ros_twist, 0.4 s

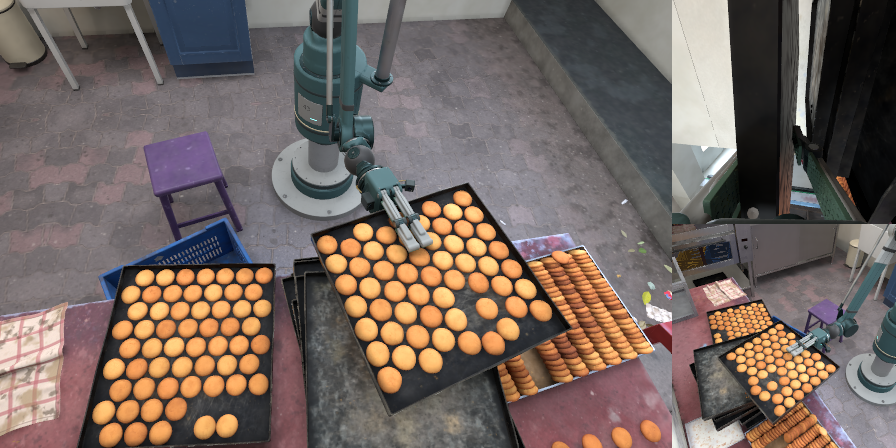R 666 678 224, 55 82 14, 7 12 -99, 28. Camera 1141 712 991, -46 -23 -86, -56 83 7

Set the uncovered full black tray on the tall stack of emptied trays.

twist: {linear: {x: -0.010, y: 0.020, z: -0.046}, angular: {x: 0.00, y: 0.00, z: 0.00}}
gripper: {position: 0.022}
